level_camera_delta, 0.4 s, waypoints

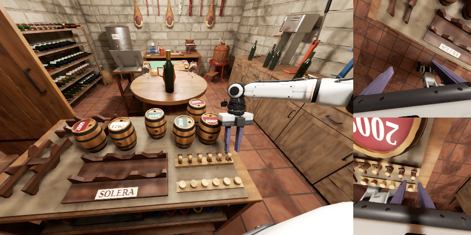R 250 446 326, 3 91 -41, 100 0 8, 36. L -450 290 23, 0 100 0, 77 0 63, 128. Base. Head -19 39. Camera 560, 0 63 78, 100 0 0

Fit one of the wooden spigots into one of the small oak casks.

R502554500500501500500 L500500500 B500500500
